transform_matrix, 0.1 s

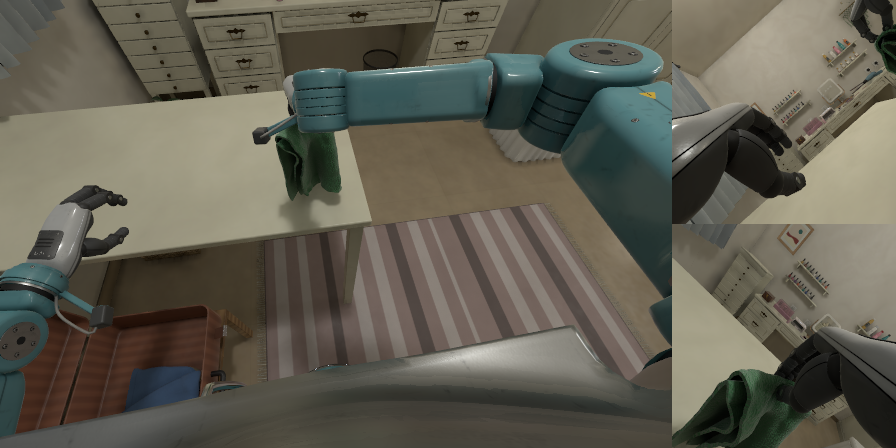R 590 -21 1028, 32 3 -95, 94 7 32, 3, tips 5 40 122, 20 54 124, 5 61 127. L 449 313 986, 69 -12 -71, -70 12 -70, 37, tips 15 -21 124, 21 -73 126, 4 -73 125. Base. Head -10 58. Camera 122 -12 1392, 52 -9 -85, -17 -99 0
right matrix: -0.072 0.944 0.321 0.590 0.997 0.067 0.027 -0.021 0.004 0.322 -0.947 1.028; gripper: 0.003; thumb: 0.005 0.040 0.122; index: 0.020 0.054 0.124; middle: 0.005 0.061 0.127
left matrix: -0.168 -0.701 0.694 0.449 -0.986 0.116 -0.122 0.313 0.005 -0.704 -0.710 0.986; gripper: 0.037; thumb: 0.015 -0.021 0.124; index: 0.021 -0.073 0.126; middle: 0.004 -0.073 0.125
base: 0.000 0.000 0.000
head: -0.173 1.012

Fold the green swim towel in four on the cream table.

right matrix: -0.081 0.947 0.311 0.573 0.997 0.077 0.023 -0.025 -0.002 0.312 -0.950 1.028; gripper: 0.000; thumb: 0.020 0.073 0.104; index: 0.020 0.032 0.113; middle: 0.005 0.044 0.118
left matrix: -0.168 -0.700 0.694 0.449 -0.986 0.116 -0.121 0.313 0.004 -0.704 -0.710 0.986; index: 0.021 -0.073 0.125; middle: 0.004 -0.072 0.125
head: -0.173 1.011
